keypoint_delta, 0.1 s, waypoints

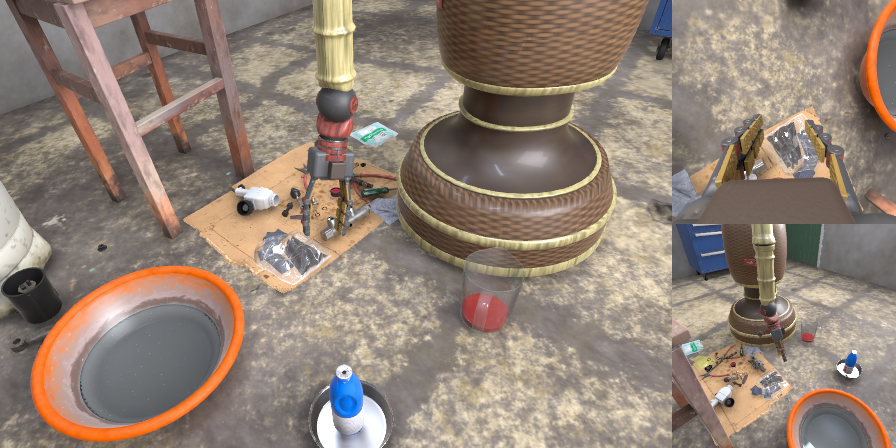R -69 675 805, -16 95 -27, -91 -25 -32, 68. Camera 828, -4 64 77, 100 6 0

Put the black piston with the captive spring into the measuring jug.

R486515614459496527537516528
